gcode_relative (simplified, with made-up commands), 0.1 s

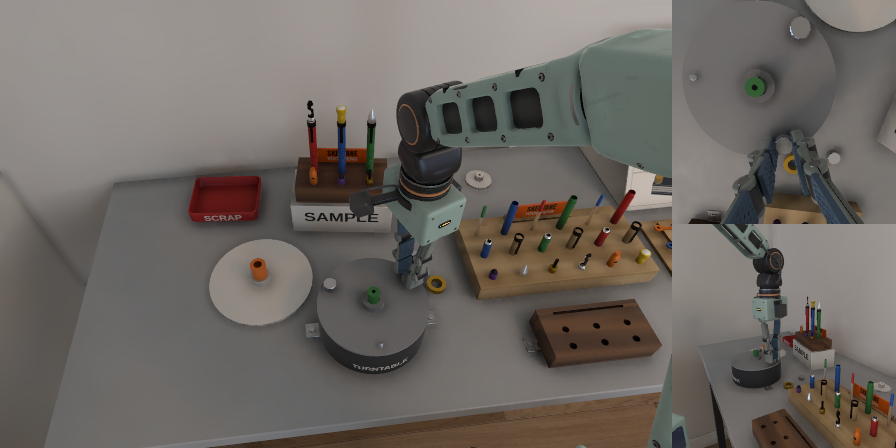R 401 -158 93, 0 0 -100, 95 -31 0, 19. Base. Camera 183 225 695, 45 -47 -76, -73 -68 -2

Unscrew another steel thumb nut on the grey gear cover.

G91 G1 X0.0 Y0.0 Z0.0 A-0.5 B0.0 C13.2 S14.2
